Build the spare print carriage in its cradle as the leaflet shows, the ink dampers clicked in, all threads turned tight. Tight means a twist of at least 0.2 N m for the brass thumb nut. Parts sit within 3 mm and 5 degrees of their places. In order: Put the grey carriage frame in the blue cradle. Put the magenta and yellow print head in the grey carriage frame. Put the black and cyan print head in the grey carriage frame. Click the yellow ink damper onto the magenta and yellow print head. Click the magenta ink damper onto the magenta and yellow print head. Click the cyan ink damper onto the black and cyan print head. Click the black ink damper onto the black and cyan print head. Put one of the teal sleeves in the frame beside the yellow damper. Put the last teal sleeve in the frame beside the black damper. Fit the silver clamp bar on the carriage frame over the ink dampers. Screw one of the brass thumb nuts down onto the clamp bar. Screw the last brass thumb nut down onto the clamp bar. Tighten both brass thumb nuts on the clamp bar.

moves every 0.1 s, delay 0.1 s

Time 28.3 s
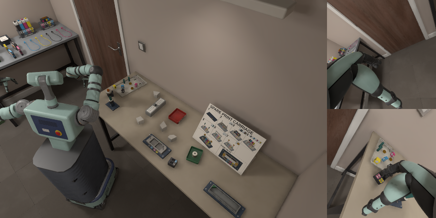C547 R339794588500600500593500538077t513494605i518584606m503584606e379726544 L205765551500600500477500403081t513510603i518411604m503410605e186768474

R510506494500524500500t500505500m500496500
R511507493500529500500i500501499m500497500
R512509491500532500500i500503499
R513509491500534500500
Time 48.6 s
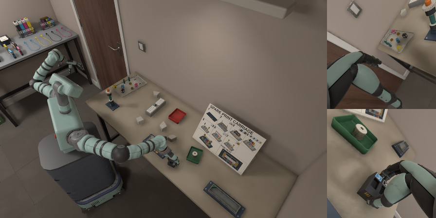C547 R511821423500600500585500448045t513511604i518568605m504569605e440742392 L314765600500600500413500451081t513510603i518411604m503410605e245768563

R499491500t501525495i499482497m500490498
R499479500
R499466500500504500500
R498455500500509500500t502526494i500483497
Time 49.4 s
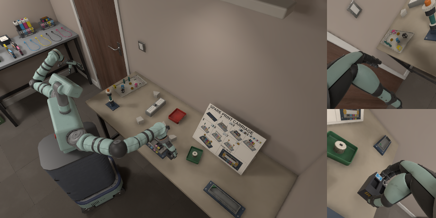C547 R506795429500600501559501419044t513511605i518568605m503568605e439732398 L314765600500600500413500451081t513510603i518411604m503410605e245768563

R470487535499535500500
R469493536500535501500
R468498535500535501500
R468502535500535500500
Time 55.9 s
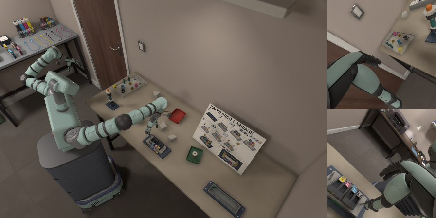C547 R478783461501600501431501428063t513502605i518577606m503577605e441722433 L314757600500600500413500451081t513510603i518411604m503410605e238746554

hold
R501499500500500500500
hold
hold
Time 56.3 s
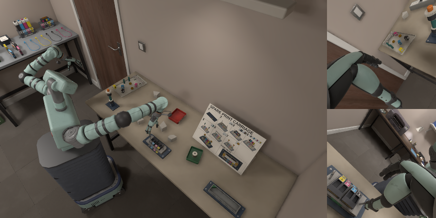C547 R479784462499600500431500427063t513502605i518577606m503577605e441722434 L315758601500600500413500451081t513510603i518411604m503410605e239746554

L499498498
L502499502501499498500
L507500510501498496500
L513501518502497493500
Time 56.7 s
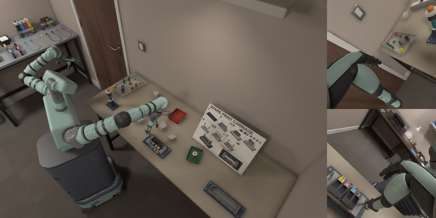C547 R478784462500600500431500427063t513502605i518577606m503577605e441722434 L315758602502600500413502450081t513510603i518411604m503410605e239747556

L518502526504496489500
L523503533506494486500
L530502540509494485500
L536500545512494483500
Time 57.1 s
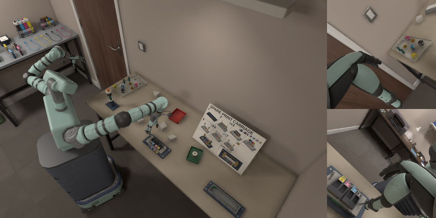C547 R478784462500600500431500427063t513502605i518577606m503577605e441722434 L325760615519598507419520445081t513510603i518411604m503410605e244753564

L542497548515495482500
L547493548519496482500
L552488545523499482500
L556482538528502483500
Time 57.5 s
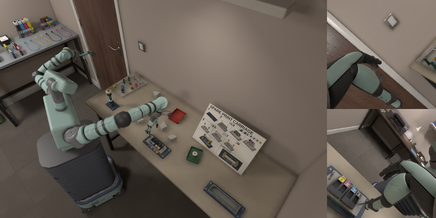C547 R478784462500600500431500427063t513502605i518577606m503577605e441722434 L346758638542585531432552449081t513510603i518411604m503410605e255760577

Re500501501 L558475528532506485500e535502529
Re500501501 L559470515536511488500e536495527
Re500501502 L558468500539515491500e536492524
L555471485541520495500e534488521
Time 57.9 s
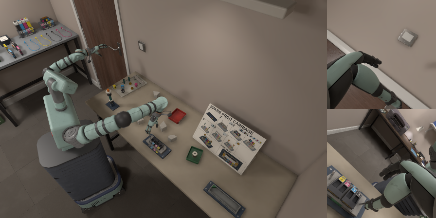C547 R479784462500600500431500427063t513502605i518577606m503577605e441722433 L372747650562552558441580490081t513510603i518411604m503410605e271758589

L549478473541524501500e532482517
L538487468540526506500e528480513
L525500466537527512500e524475509
L511513470533527518500e519473505
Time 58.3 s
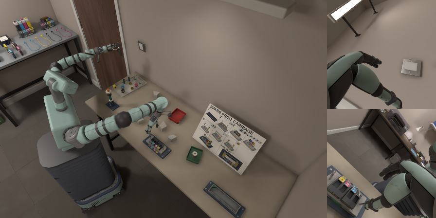C547 R479783462500600500431500427063t513502605i518577606m503577605e441721433 L393739639582520553448563557081t513510603i518411604m503410605e282749594

L497521479528524522500e514476502
L484525489523520526500e509476499
L472527497519516528500e505478497
L464524504514511527500e502481496
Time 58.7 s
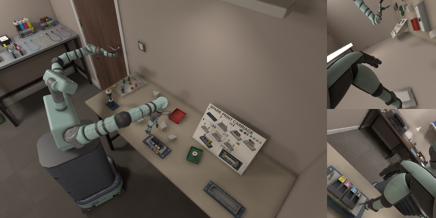C547 R479784462500600500431500427063t513502605i518577606m503577605e441722433 L391750631588533534460517590081t513510603i518411604m503410605e286738594

L459520508509507526500e500485496
L459515509506504524500e499489496
L463511508504501520500
L470508506502500515500
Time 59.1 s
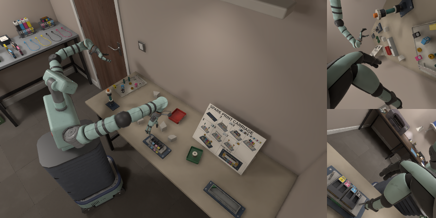C547 R478784462500600500431500427063t513502605i518577606m503577605e441722433 L374759636575558532467491594081t513510603i518411604m503410605e285731591

L479504504501500510500
L488501501501500506500
hold
L499498498
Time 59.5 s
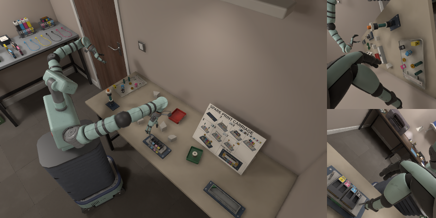C547 R479784462500600500431500427063t513502605i518577606m503577605e441722433 L366762638566567533469485594081t513510603i518411604m503410605e284730591

hold
hold
L499499498
L499503495501503502500
L498513489503508505500
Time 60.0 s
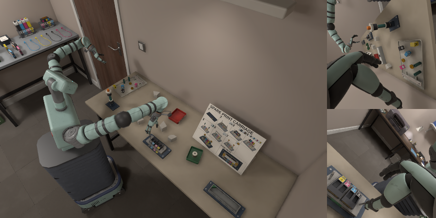C547 R478784462500600500431500427063t513502605i518577606m503577605e441722433 L366763637566568532471484594081t513510603i518411604m503410605e285730591

L497524482506516509500
L496533475508524513500e508508506
L494539469510531516500e510508507
L492539465511537518500e514507508
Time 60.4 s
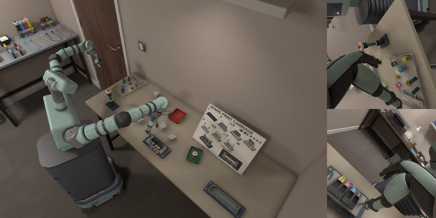C547 R479784462500600500431500427063t513502605i518577606m503577605e441722433 L364777627562576518508470595081t513510603i518411604m503410605e287733593

L488538464511542520500e517505508
L486532466511546521500e520504508
L485524470510546522500e521501507
L484515476510544522500e523497506
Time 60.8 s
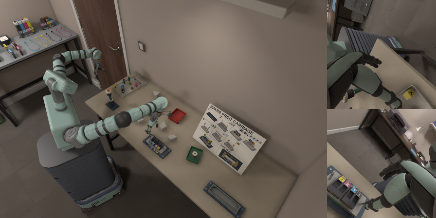C547 R479784462500600500431500427063t513502605i518577606m503577605e441722433 L357793612540591497573470561081t513510603i518411604m503410605e294734596

L484506483510541521500e521494504
R499499498 L486499488509536519500e520491502
L489495492507530516500e519490501
L491493496506523513500e514490500
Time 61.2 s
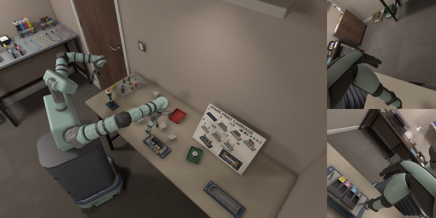C547 R479784462500600500431500427063t513502605i518577606m503577605e441722433 L350795607511599496599490508081t513510603i518411604m503410605e300730596

L493493498505516510500e511493500
L496495498503509506500e508496500
Le506498500
L499498499501500501500
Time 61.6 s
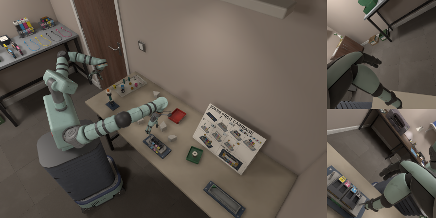C547 R479784462500600500431500427063t513502605i518577606m503577605e441722433 L348793607500600500600500492081t513510603i518411604m503410605e303727596

hold
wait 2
Li499500500m500504500
Li498500500m500524497
Li496500500m501545480
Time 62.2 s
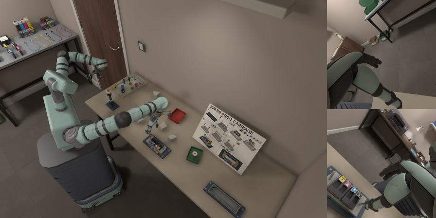C547 R479784462500600500431500427063t513502605i518577606m503577605e441722433 L348793607500600500600500492081t513510603i517411604m503413605e303727596

Li496500500m501544466
Lm501527463
Lm500509479
Lm501502493
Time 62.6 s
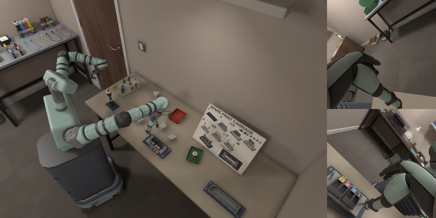C547 R479784462500600500431500427063t513502605i518577606m503577605e441722433 L348793607500600500600500492061t513510603i513412604m505462569e303727596

Lm500501496
L501499499500501500500t500498501i500502501
L508503500500506500500t500493501i500508501m500500497
L517507502500511500500t500488501i500512501
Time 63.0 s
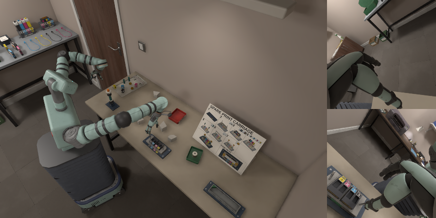C547 R479784462500600500431500427063t513502605i518577606m503577605e441722433 L350794607500600500599500488057t513509604i513416605m505463563e305727596

L528512504500518499500t500488501i500512500
L536516505500523499500i500511500
L540519507500526500500t500495499i500511500
L542521507500528500500t500497498i500505500
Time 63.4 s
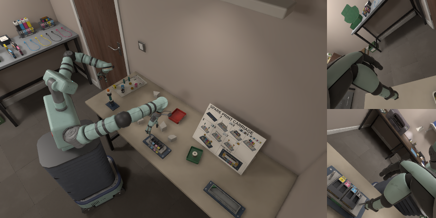C547 R479784462500600500431500427063t513502605i518577606m503577605e441722433 L365802610499600499590500457036t513496605i513431606m505463563e319729597

L540520506500527499500t500493499i500504500
L535519505501524498500t500494500i500501500
L525518504501519498500t500490500i501514498m500500499
L515515502500514499500t500499500i500501500m500501500
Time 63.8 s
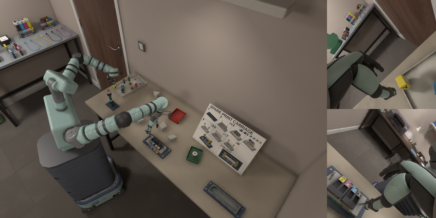C547 R479784462500600500431500427063t513502605i518577606m503577605e441721433 L380811613500600500570500428026t513489605i513437605m505463562e330734597

L507508501500508499500t500499500i499500500m500501500
Lt500499500i499494501
hold
Lm500499500
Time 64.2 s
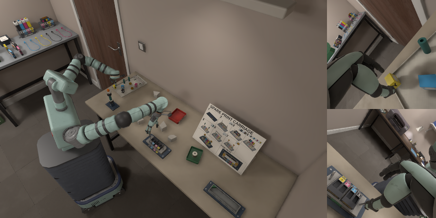C547 R479784462500600500431500427063t513502605i518577606m503577605e441721433 L382814613500600499565499424024t513486605i513435606m505464562e331735597

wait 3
L499498500
hold
hold
L499506499
L498513499
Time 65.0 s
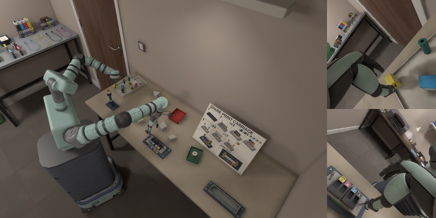C547 R479784462500600500431500427063t513502605i518577606m503577605e441721433 L382815613500600499565499424024t513486605i513435606m505463562e331736597

L498514499501500501500
L499511499
L499505499
hold
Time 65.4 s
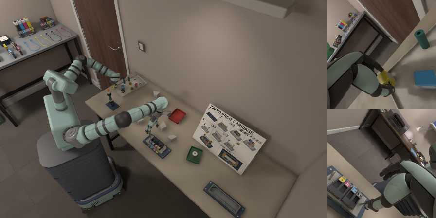C547 R479784462500600500431500427063t513502605i518577606m503577605e441721433 L382820614499600500565501424024t513486605i513435606m505463562e333739598

hold
Lt500495500i500507500
hold
Lt500495500i500507500
Lt499495500i500507500
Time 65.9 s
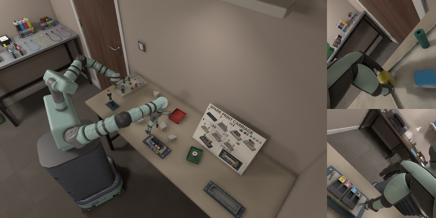C547 R479784462500600500431500427063t513502605i518577606m503577605e441721433 L382820613499600500565501424018t513482605i513441606m505463562e333739598

Lt499496500i500507500
Lt500495500i501508500
Lt501497499i501506498
Lt501492498i501509497m500500498
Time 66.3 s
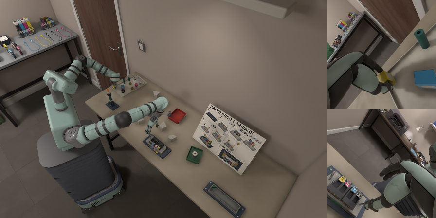C547 R479784462500600500431500427063t513502605i518577606m503577605e441721433 L382820613499600500565501424013t513480605i513446607m505463562e333739598

Lt501487496i501513495m500500497
Lt501485496
L500492499500501500500i502512496m500500497
L500479498500504500500t501487497
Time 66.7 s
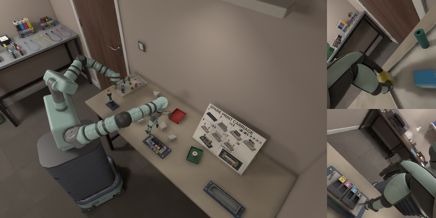C547 R479784462500600500431500427063t513502605i518577606m503577605e441722433 L382820613499600500564501423012t513479604i513447606m505463560e333738598

L501466496500508499500m500500497
L505454494500511500500
L511450488500513500500
L519452481500514500500m500500498
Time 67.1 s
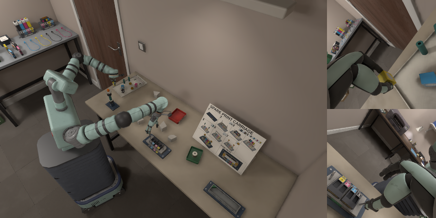C547 R479784462500600500431500427063t513502605i518577606m503577605e441721433 L384804612500600500553500415012t513479604i513447606m505463557e328728596

L527461473500514501500
L535475466500514501500
L540486463500515500500m500500498
L541494461500515500500
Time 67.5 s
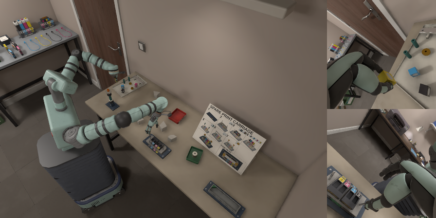C547 R479784462500600500431500427063t513502605i518577606m503577605e441722433 L397790599499600500533501406012t513479604i513447606m505463555e338722591

L540498460500514499500
L540499461500514499500
L540498461499514499500
L540498461499514499500
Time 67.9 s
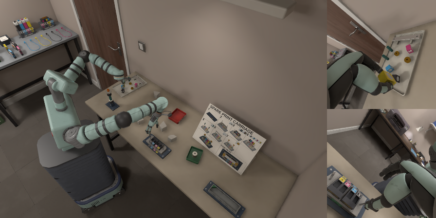C547 R479784462500600500431500427063t513502605i518577606m503577605e441721433 L416789582499600501512501401012t513479604i513447606m505463553e354722583

L540499461500514499500
L541499461500515500500
L540499462500515499500e532512474
L538501464500514499500
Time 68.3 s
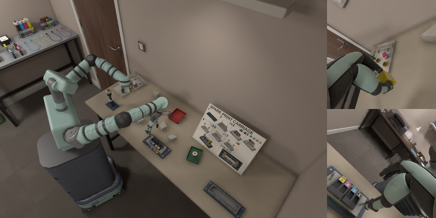C547 R479784462500600500431500427063t513502605i518577606m503577605e441721433 L434789564499600501490500401012t513479604i513447606m505463553e369724571

L530504471500511499500
L521506480500508499500
L511506489499505499500
L503503496
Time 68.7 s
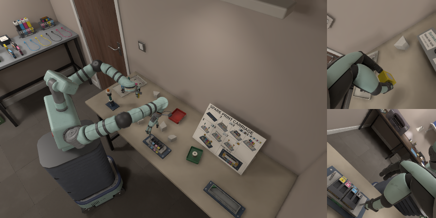C547 R479784461500600501431500427063t513502605i518577606m503577605e441721433 L447792552499600501475500403012t513479604i513447606m505463553e376728563

L499500500500501499500
hold
hold
hold
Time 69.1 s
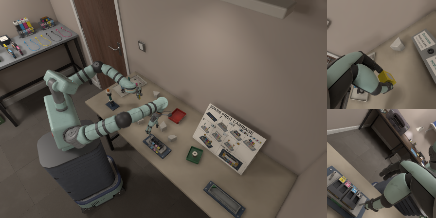C547 R479784461500600501431500427063t513502605i518577606m503577605e441722433 L447792552500600500473500404012t513479604i513447606m505463553e376728563

hold
L498498501
hold
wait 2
B500498496
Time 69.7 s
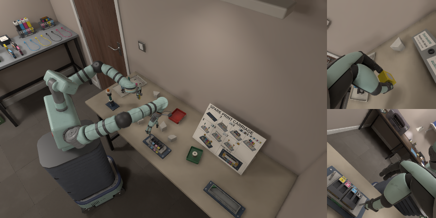C547 R479784461500600500431500427063t513502605i518577606m503577605e441722433 L447792552500600500473500404012t513479604i513447606m505463553e376728563

B501492486
B502484472
B503476457
B504469445
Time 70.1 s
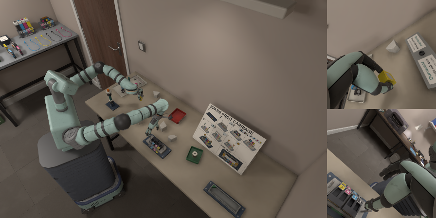C547 R480783450500600500427500432063t513502605i518577606m503577605e442722419 L454792542500600500467500405012t513479604i513447606m505463553e388728554

B504464437
B504462432
B504461430
B504462432
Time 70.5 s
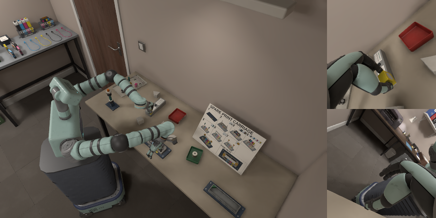C547 R484784404500600501415500448063t513502605i518577606m503577605e439721382 L477793500500600501449500414012t513479604i513447606m505463553e414728525

B504465437
B504469446
B503476458
B502484471
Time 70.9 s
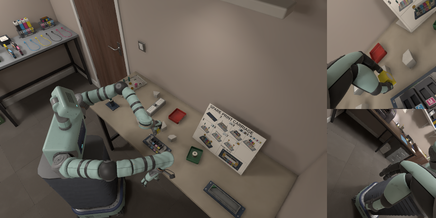C547 R478784364500600501407500464063t513502605i518577606m503577605e431721353 L489792459500600501435501424012t513479604i513447606m505463553e431728499

B501492485
hold
hold
hold
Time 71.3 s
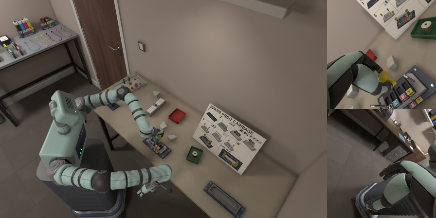C547 R476784356500600501405500468063t513502605i518577606m503577605e429721349 L490792451500600500432500427012t513479604i513447606m505463553e433728495

hold
hold
hold
hold
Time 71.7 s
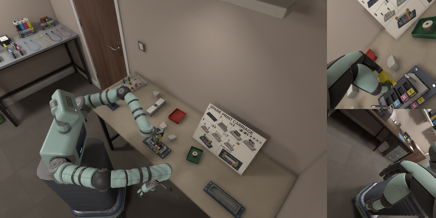C547 R476784356500600501405500468063t513502605i518577606m503577605e429722349 L490792451500600501432500427012t513479604i513447606m505463553e433728494

hold
hold
L499508501
L500517500
